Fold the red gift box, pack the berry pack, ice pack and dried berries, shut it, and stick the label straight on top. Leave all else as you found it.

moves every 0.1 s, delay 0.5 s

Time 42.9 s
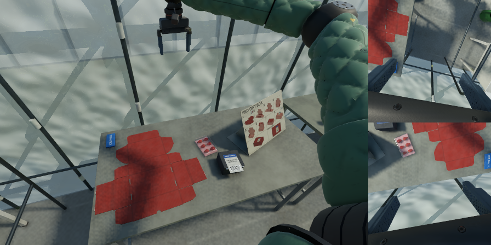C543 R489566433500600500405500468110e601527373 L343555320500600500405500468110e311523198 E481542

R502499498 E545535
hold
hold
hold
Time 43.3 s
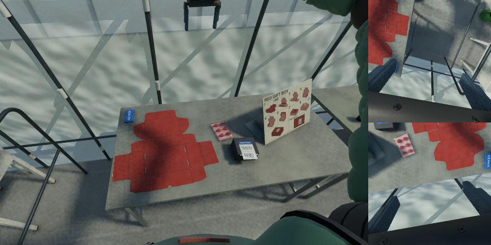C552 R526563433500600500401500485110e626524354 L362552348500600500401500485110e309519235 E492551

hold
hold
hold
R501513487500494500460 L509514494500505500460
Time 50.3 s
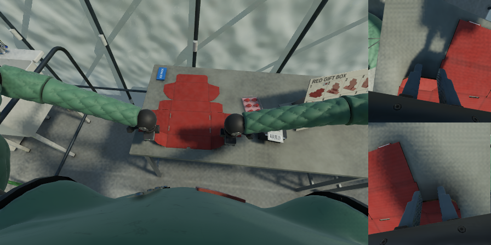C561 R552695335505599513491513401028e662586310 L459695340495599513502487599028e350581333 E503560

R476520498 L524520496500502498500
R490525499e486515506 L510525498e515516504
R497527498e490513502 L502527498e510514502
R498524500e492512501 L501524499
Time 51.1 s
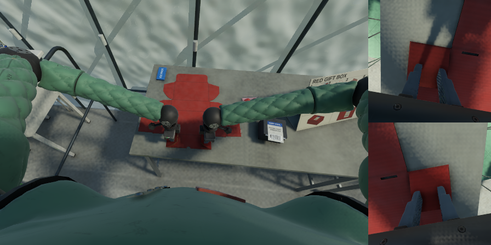C561 R527699336497600500499500400028e644593324 L484699338503600500512500599028e370587345 E503560

R513473498 L487474500
R522459498 L478459501
R533458502e533466484 L467458506
R542467509e534465480 L459467513
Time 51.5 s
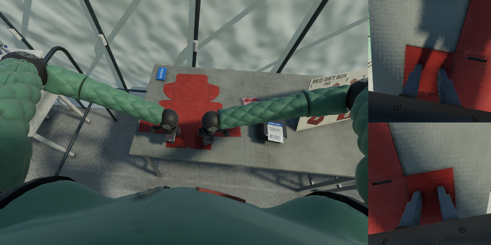C561 R527705335497600500499500400028e642597324 L484705338503600500512500599028e372590345 E503560

R540482525500500499500e523473486 L463482530500500501500
R534495542500500498500e509482497 L471495546500500503500e491479498
R526506554499500497500e496490508 L481506556500500504500e507488509
R520511558499500497500e488496515 L487511559500500503500e514494512
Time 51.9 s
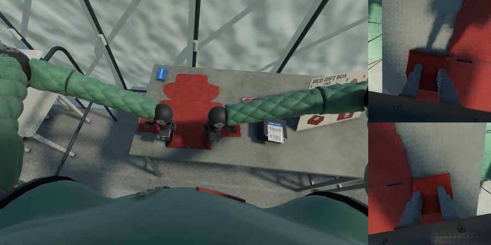C561 R534693335497600500499500400028e649590321 L477693339503600500512500599028e365584343 E503560

R518513557500500497500e484499518 L489512560500500503500e517499513
R517512555501500496500 L489511557501500503500e519501514
R518510556501500496500 L488511557501500504500e521503515
R517511554501500497500 L489512554501500503500e524506516
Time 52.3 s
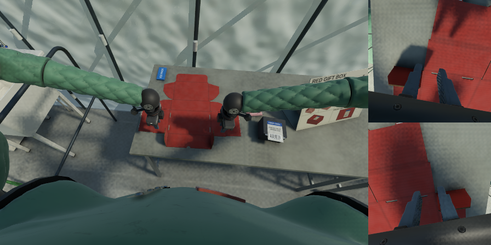C561 R550687349498600500499500400028e660578316 L463687355501600500512500599028e353572339 E503560

R514519545500500497500 L491520546501500503500
R510527534 L494527536
R505528517 L498528519
R501523505 L500522506
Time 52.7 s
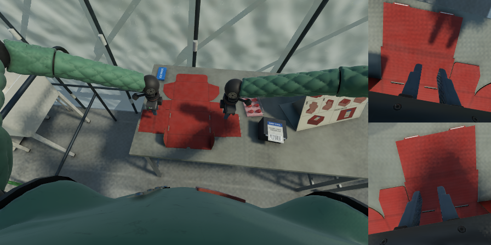C561 R558693372503600499499499400028e655577320 L458693378497600500512501599028e358570341 E503560

R499512498 L501511498
L500502497
hold
R500500499
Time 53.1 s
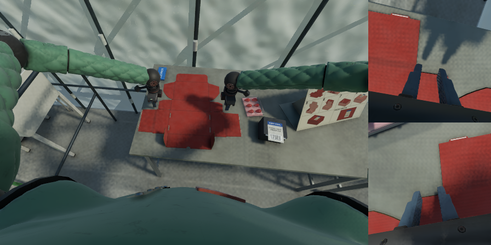C561 R563702390506600499499499400028e647579326 L455702397493600500512501599028e366573346 E503560

hold
hold
R495499501 L504499500
R492499502 L508499501
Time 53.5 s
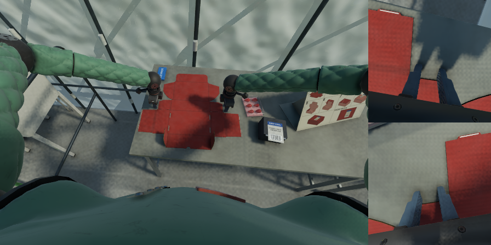C561 R563707390506600499499499400028e645583327 L455707397493600501512500599028e368577347 E503560

R492499502 L508499500500499500500
R495498500501500500500 L504498499501499500500
R495497499505499500500 L504497498504501499500e505499503
R495496499509498500500 L504496498508502499500
R495495498511499501500 L504495498511501498500
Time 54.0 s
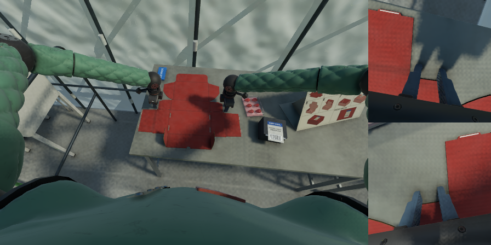C561 R563707391507600499499499400028e645583327 L455707397493600501512500599028e369578347 E503560

R494495498511501501500 L504496498511499498500
R494495498507505502500e499503500 L504495498507495497500
R495495498503508503500 L505494497503492497500
R493489499501506503500 L506489498501494496500
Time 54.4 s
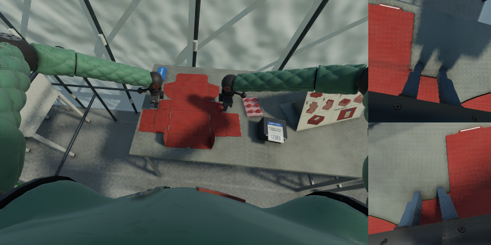C561 R561707391508600502499502400028e644583327 L457707397492600503511498599028e370577347 E503560

R490482499501502504500 L510483498
R483474499500500504500 L516475498499500496500
R476470499498500505500 L524470497497500496500e509491508
R466472501495499505500 L533472497494501496500e517491513
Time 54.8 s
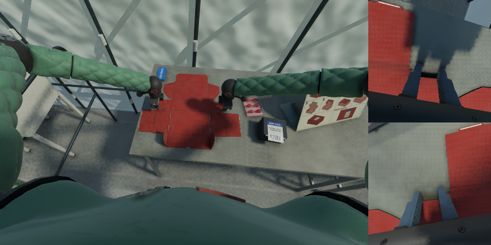C561 R561705391509599515495515401028e647583326 L457705398492598516507485599028e367577346 E503560

R461479501492497505500 L539478496492503496500e526496517
R461486502491495505500 L539486498491505496500
R459490502491494505500 L540492498491506496500
R460500501495495504500e468509521 L539502496494505496500
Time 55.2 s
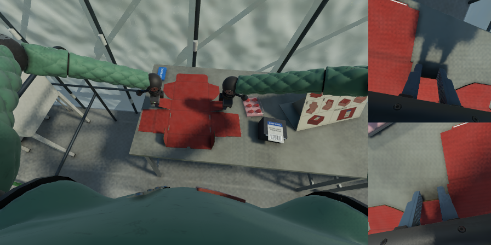C561 R560699391507599515490516402028e649581325 L458699397494599516502484599028e365575345 E503560

R463510500498496503500 L536510495498503497500
R476519500500498502500 L523519496
R490525499 L509524498e519519504
R498527498 L502527499e516519502
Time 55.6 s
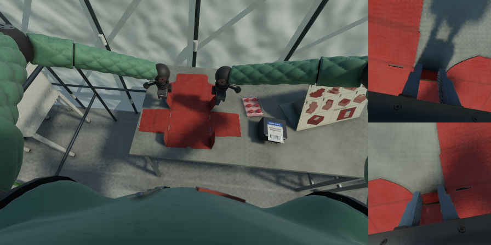C561 R545690392501600505494505400028e642579331 L473690397499600506506495600028e372571351 E503560

R499523499 L501523499e513517501
R500516499 L500516499e511514501
R501507499 L499508499
R502498499 L497498500
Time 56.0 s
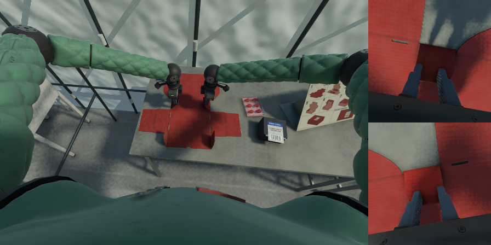C561 R531694393497600500500500400028e632583337 L487694395503600500511500599028e382577354 E503560

R505490499 L494490499
R512473498 L487473500
R522458497e521477494 L478458500
R535456492e530473487 L464456496e467474490
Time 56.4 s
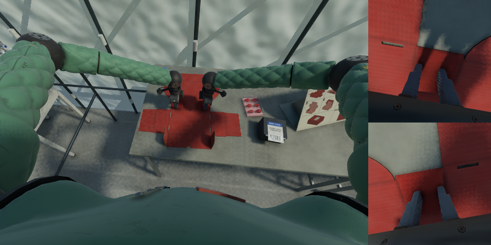C561 R530704393496600500500500400028e629588337 L487704395503600500511500599028e386582354 E503560

R545467486e535479480 L454467491e463477484
R553483477500500498500e538485473 L445482483500500501500
R552498468499500497500 L445497474500500503500
R550509463499500496500 L445509469499500504500
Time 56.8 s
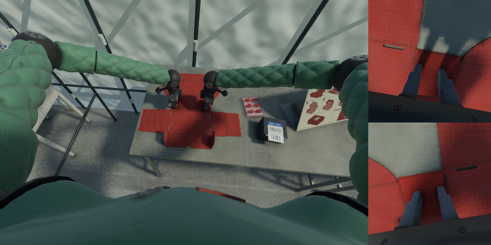C561 R533700392496600500499500400028e632586335 L485700395503600500511499599028e382579353 E503560

R550514462499500496500 L446515467499500504500
R550517460500500496500e526500470 L446517466500500505500e472502476
R546518461500500496500 L449517467500501505500e476501478
R540524466500500496500 L456523471500500504500e483507482
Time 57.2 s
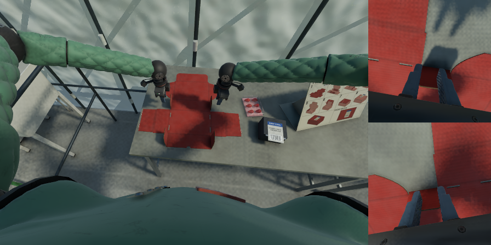C561 R551687387497600501500501400028e649575326 L467687392503600501511499599028e365569346 E503560

R531530473499500497500 L466530477e490513487
R516529485 L482530487500500501500e502515498
R505525495500500499500 L494525496
R500514500 L501514500
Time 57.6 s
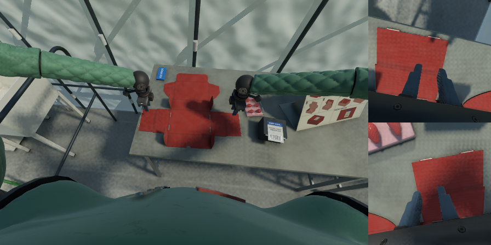C561 R572692372502600500499500400028e663574312 L444692380497600500511500599028e349568335 E503560

L501504500
hold
hold
R497499501 L503499500
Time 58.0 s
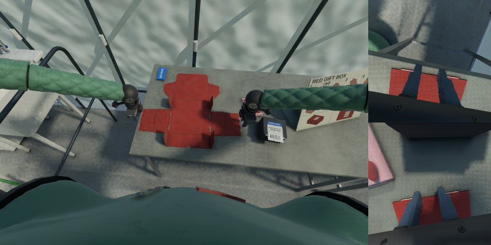C561 R584703362506600499499499400028e668577305 L430703371493600501511500599028e343571329 E503560

R494498503 L506498501
R494498503 L507498501
R497498501 L504498500501500500500
R497497499504500500500 L503496499504501500500
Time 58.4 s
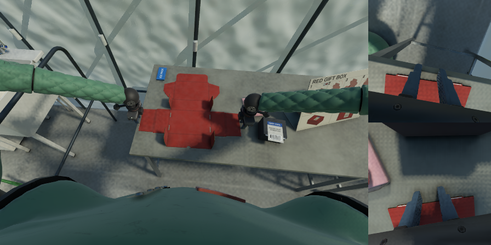C561 R584707362507600500500500400028e667579305 L430707371493600501511500599028e344574329 E503560

R497495499509500500500 L502495499508501499500
R497495498511500500500 L503495498511500498500
R497495498511501500500 L503496498511499498500
R497495498507505501500 L503496498507495498500
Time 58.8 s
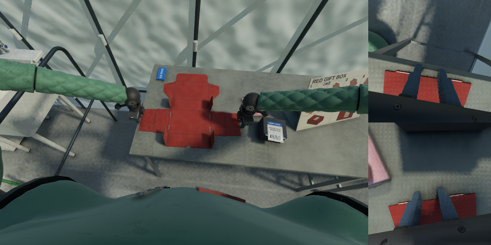C561 R583707363507600500499500400028e666579306 L432707372493600501511500599028e345574330 E503560

R497495499504508502500 L503494499504492498500
R496492500506506504500 L503491499506494496500
R495487501511502505500 L504488499510498494500
R493481500515501506500 L507482498513499492500e486501484
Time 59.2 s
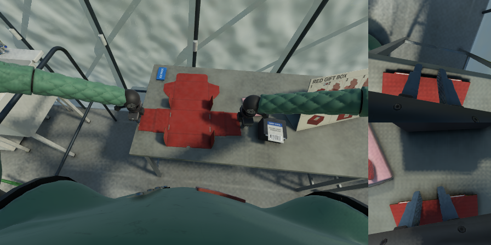C561 R583706363508599509499509400028e668580303 L432706372493599510511491599028e343574327 E503560

R490476499516501507500 L510476498515499491500e486501483
R485471499515502508500 L515471498515498491500e488501485
R481467501513502507500 L519467498513498492500
R475464502508502504500e499496504 L525464499507498494500
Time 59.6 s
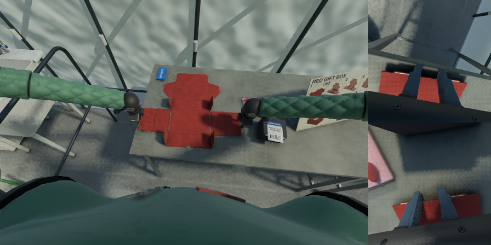C561 R583705363508598517490518402028e670581300 L432704372494598519502482598028e340576324 E503560

R470462502e493494516 L530462499502499497500
R461463503499499500500e485494529 L539463499499501500500
R454468503496498499500 L546469496497502502500
R447477502494498499500 L552477496494502502500
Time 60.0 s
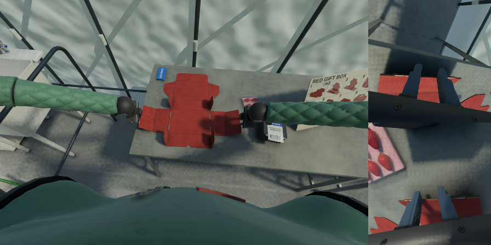C561 R580695363501593537486537408028e676580291 L435695372503593538498462593028e333576316 E503560

R447489501492499500500 L553489494491501501500e544502544
R446495501490499500500 L554495494489500501500e547504544
R454497501489500501500 L545498495490500501500e542503536
R492498498493500501500 L507498497493500500500
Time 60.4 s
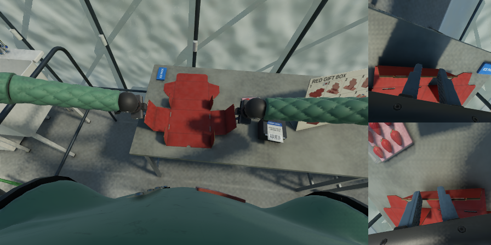C561 R569681365499590543484542411028e674578296 L447681372506590543495458590028e335574319 E503560

R533497495e520488481 L467497500
R555501493e534484465 L444501500
R556507493 L443507500
R555513496 L445513502
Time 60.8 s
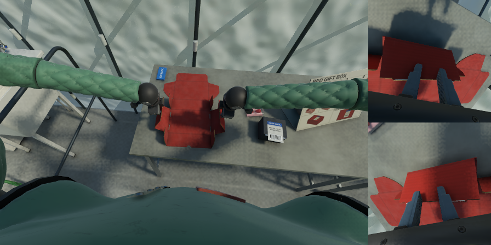C561 R547675365499595532487532406028e661580313 L468675370505595532498469595028e351574335 E503560

R551514499 L450514502501501500500e474494472
R539501507499498500500 L462498493504504501500
R526485516498496501540 L474480481508509502540
R508475527495488503540 L493472468517518503540
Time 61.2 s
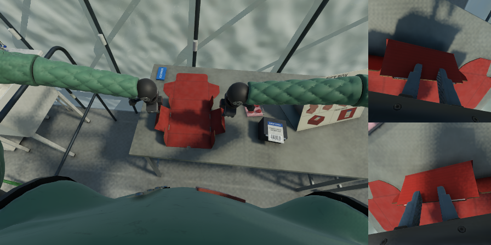C561 R554675363498597526486526404028e665576308 L461676369505597526498475597028e345571330 E503560

R494475533491479505540 L509474463525526504540
R484478537489472506540 L519479464529530504540
R479482538488469507530e473489544 L523484470530532504533
R476487536487467507500 L525489475531532504500e494515485
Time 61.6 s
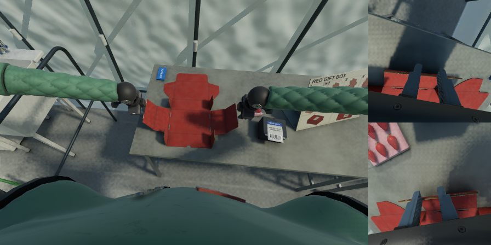C561 R574680365498597526487525404028e676573295 L441679370505596528500472596028e332568318 E503560

R474490534486466508500 L526493475531533504500e496516486
R471494529486465508500 L527497476531533504500e499517489
R471497525486466508500 L528500477531532504500
R470502522487466508500 L529504478529524512500
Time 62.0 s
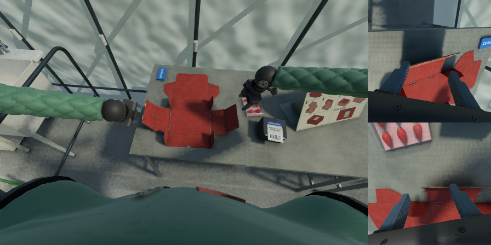C561 R574670379486598512513514402076e673566301 L442669357514583553532445577076e323568304 E503560

R468508520487466509500 L530509480527509523500
R470515517487468508500 L530514485526496529500e552556553
R473522514488470507500 L528520488524490531500e564565553
R477527509490474506500 L523525492522488530500e567566542
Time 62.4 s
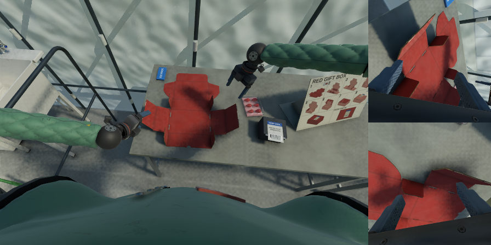C561 R564667393477596483557500418090e660565319 L453666346540557572561425525090e321574297 E503560

R481531502491476505500 L520534495523488531500e569567531
R488532496493479504500 L515539499522488529500
R495527494496487503500e463522510 L508533502515491520500e540544501
R497521493498494502500 L505526503508495512500e518530490
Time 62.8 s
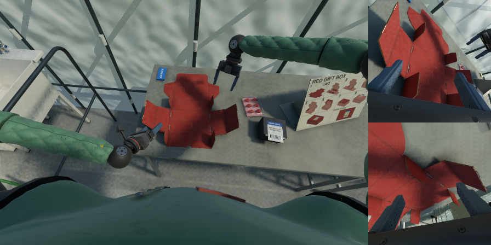C561 R551670402481587454589496455090e638574337 L465670339540538583582445486090e333591307 E503560

R500509496500498500500 L501513502503498505500e504513491
hold
hold
hold
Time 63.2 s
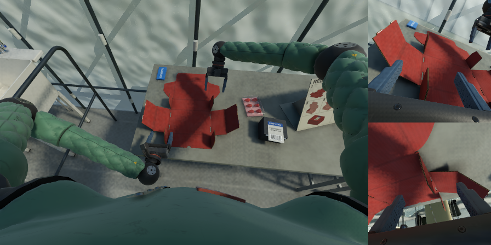C561 R543683403494578438599499488090e616584345 L472683337512520597599489490090e359617319 E503560

R501499499
hold
R502498498 L501499499
hold
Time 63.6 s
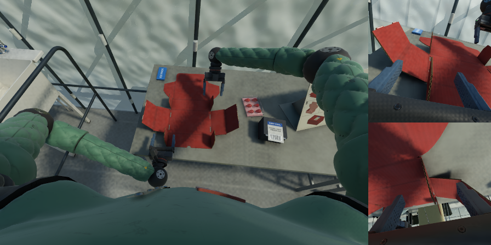C561 R542689403496577436600500494090e612588347 L473690338506514599600500494090e364626316 E503560

hold
hold
R499510491495500501464 L503502507505500500464e502507495
R497522484491500502500 L506505514509500499500e503514489
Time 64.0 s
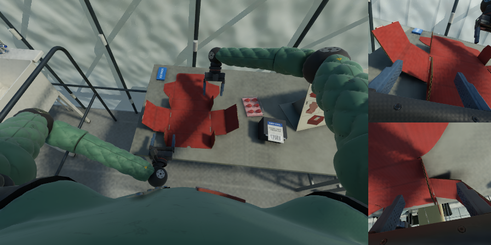C561 R542689402496577436600500494090e612588347 L473690338506514599600500494090e363626316 E503560

R497526482490500502500 L506506516510500499500e502517485
R498519487492500501500 L504503513508500500500e501514485
R498510491 L502502507505500500500e500509490
R500502496
